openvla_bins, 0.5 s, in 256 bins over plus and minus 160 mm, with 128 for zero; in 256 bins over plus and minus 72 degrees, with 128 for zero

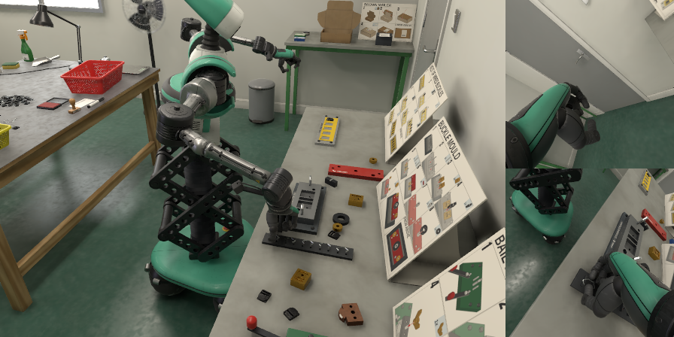R 60 193 1092, -5 95 30, 26 -28 93, 3, tips 18 34 106, 19 59 107, 6 44 74, -10 40 67, -21 39 60. L 196 -492 2003, 36 63 69, -91 40 10, 14, tips 17 -27 106, 17 -67 108, 6 -44 74, -10 -40 66, -21 -39 60. Base. Camera 731, -1 -86 -51

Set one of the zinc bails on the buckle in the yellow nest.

129 123 127 138 128 125 0 128 132 128 128 123 128 128 128 128 128 128 128 128 128 128 128 128 128 128 128 128 37 128 128 128 128 128 128 128 128 128 128 128 128 128 128 128 128 128 128
